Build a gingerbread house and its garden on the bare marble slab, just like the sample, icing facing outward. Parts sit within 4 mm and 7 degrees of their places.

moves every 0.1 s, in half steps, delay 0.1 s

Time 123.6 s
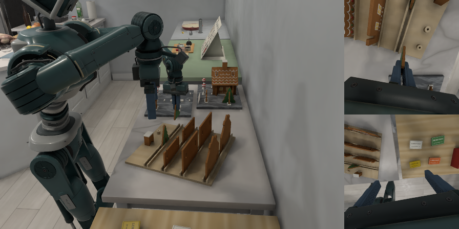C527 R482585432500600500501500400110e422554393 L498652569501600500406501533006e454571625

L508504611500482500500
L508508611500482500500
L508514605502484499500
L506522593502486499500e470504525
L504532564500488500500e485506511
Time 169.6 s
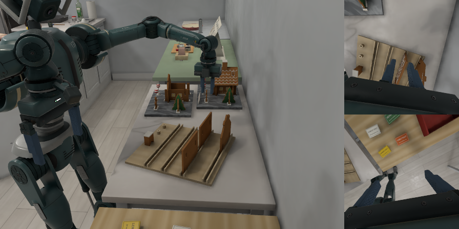C527 R433585386500600500462500407110e363554374 L533628552499600500594501465030e472563598

L545506401500508500500
L544508403500508500500
L542512410499506498500
L539518420501506497500
L526526445
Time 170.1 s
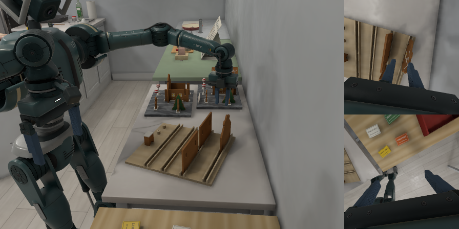C527 R433585386500600500462500407110e363554374 L545630526498600500591502459030e484566570

L515530470499502498500
L507520489499502498500
hold
hold
hold
L503512501
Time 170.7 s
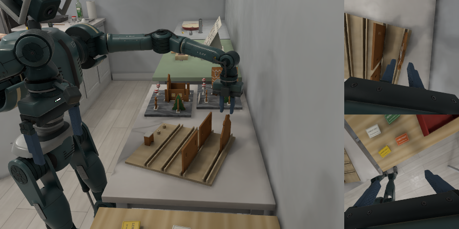C527 R433585386500600500462500407110e363554374 L548635520499600500591501458030e485570558

L503528501
L501538502
L500542500
L500538500
L500530500
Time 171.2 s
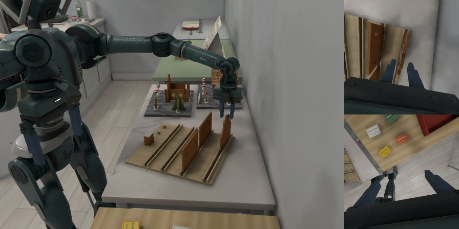C527 R433585386500600500462500407110e363554374 L549643520499600500591501458030e485574556

L500514500
hold
L500500500
L500500500500500500477
hold
hold
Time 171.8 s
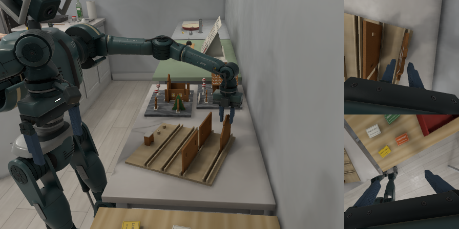C527 R433585386500600500462500407110e363554374 L549647520499600500591501458028e485576556

hold
hold
hold
hold
L500500500500500500497
hold
